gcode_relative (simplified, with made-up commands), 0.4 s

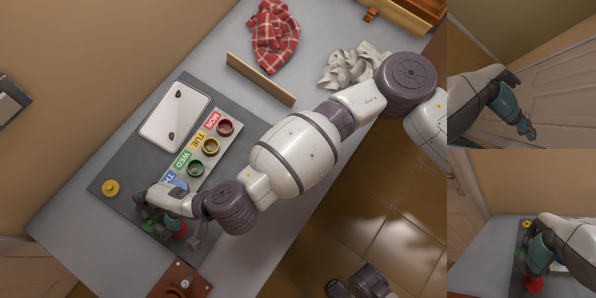R 703 332 42, -3 56 -83, 99 10 3, 9, tips 24 37 134, 26 79 136, 8 54 93. L 493 656 439, 92 36 -18, 40 -81 43, 119, tips 21 14 152, 30 -130 154, 6 -130 154. Base. Camera 551 271 870, 22 -22 -95, -62 -78 4

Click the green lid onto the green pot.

T1 G91 G1 X1.6 Y4.6 Z-20.5 A-0.1 B-0.4 C0.1 S1.9
T1 M100 (thumb) 0.1 1.7 0.1
T1 M100 (index) 1.5 -5.6 0.2
